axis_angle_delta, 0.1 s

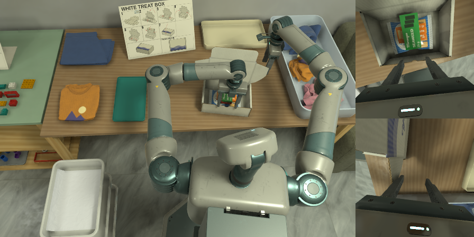R 777 -190 921, 0 0 -100, 100 -1 0, 76. L 556 -5 852, 1 0 -100, -1 -100 0, 76. Base. Camera -260 169 1981, 53 5 -85, 11 -99 1

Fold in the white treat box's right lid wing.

right position: -3.6 0.6 0.1; rotation: 0.01 0.94 -0.33 0.1
left position: -0.1 0.0 -1.0; rotation: 0.01 1.00 -0.01 0.3
base: 0.0 0.0 0.0
